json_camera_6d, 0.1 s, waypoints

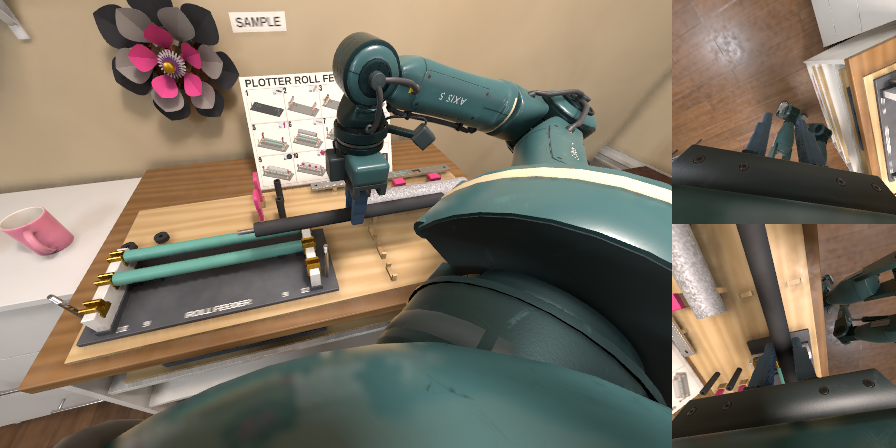R 32 -22 413, 0 70 71, 24 69 -68, 23. L -447 244 101, 0 70 71, 42 -64 64, 32. Base. Head -45 45. Camera 1295, 0 -71 -71
{"right": {"position": [0.032, -0.022, 0.413], "rotation": [0.972, -0.168, 0.165, 0.235, 0.691, -0.684], "gripper": 0.023}, "left": {"position": [-0.447, 0.244, 0.101], "rotation": [-0.907, -0.300, 0.295, 0.421, -0.642, 0.640], "gripper": 0.032}, "base": [0.000, 0.000, 0.000], "head": [-0.785, 0.787]}

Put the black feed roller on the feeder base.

{"right": {"position": [-0.057, -0.002, 0.392], "rotation": [0.972, -0.165, 0.167, 0.234, 0.689, -0.685], "gripper": 0.000}, "left": {"position": [-0.447, 0.245, 0.100], "rotation": [-0.903, -0.301, 0.306, 0.429, -0.639, 0.639], "gripper": 0.032}, "base": [0.000, 0.000, 0.000], "head": [-0.783, 0.787]}
